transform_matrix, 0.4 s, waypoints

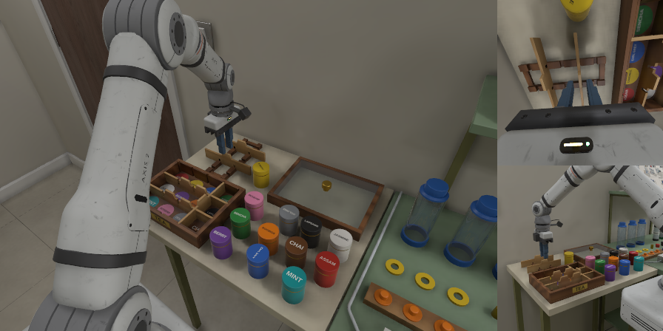R 606 280 77, -1 0 -100, -100 -4 1, 24. Base. Camera 53 -271 627, 60 50 -63, 61 -79 -5
matrix: 0.037 -0.999 -0.013 0.606 -0.999 -0.037 0.003 0.280 -0.004 0.013 -1.000 0.077; gripper: 0.024
base: 0.000 0.000 0.000

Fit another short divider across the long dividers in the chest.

matrix: 0.040 -0.999 -0.010 0.606 -0.999 -0.040 0.004 0.279 -0.005 0.010 -1.000 0.033
